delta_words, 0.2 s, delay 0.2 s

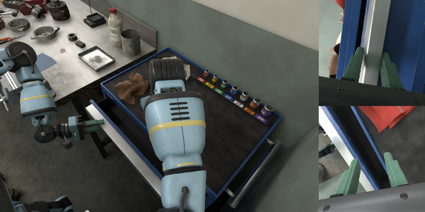R 7 480 331, -5 99 9, 88 1 47, 41. L -241 664 431, 92 19 33, -17 98 -8, 28. Base. Camera 761, 1 78 63, 100 -1 0

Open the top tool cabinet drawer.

R left 1 near 1 tipaway 0 L left 27 near 26 tipnear 1 tipleft 3 close 28 B500500500
